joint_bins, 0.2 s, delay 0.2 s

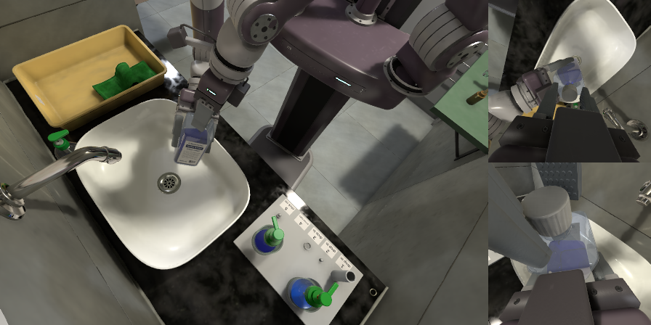R joints 7 28 48 105 -34 -63 -22, 501 -130 970, 78 41 -47, 58 -75 32, 67. L joints -36 22 26 81 1 32 137, 468 -111 1073, 25 -19 -95, 95 22 21, 44. Torso joints 781. Base. Camera 679 83 1476, -40 -16 -90, -59 79 13

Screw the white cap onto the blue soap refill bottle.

128 128 128 128 128 128 128 166 128 128 128 128 128 128 128 57 128 128 128 128
